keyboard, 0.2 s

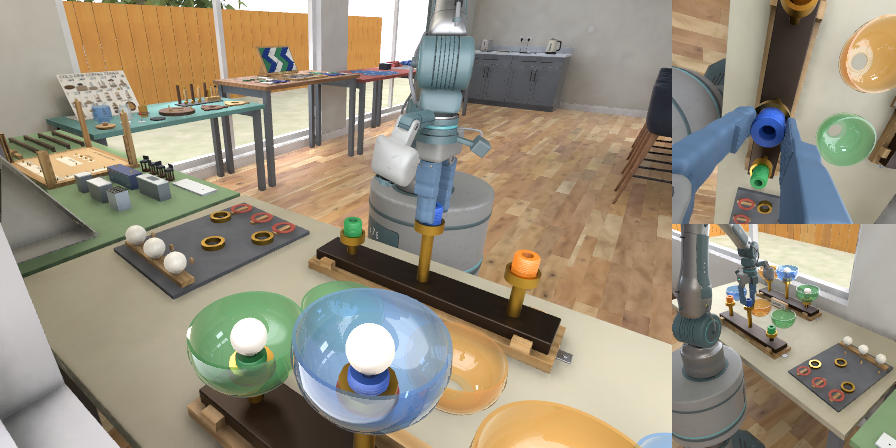R 163 293 639, 0 100 0, -65 0 -76, 36. Base. Camera 484, 0 44 90, 100 -1 0

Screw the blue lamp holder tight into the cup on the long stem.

> a4 w6 e23 x9
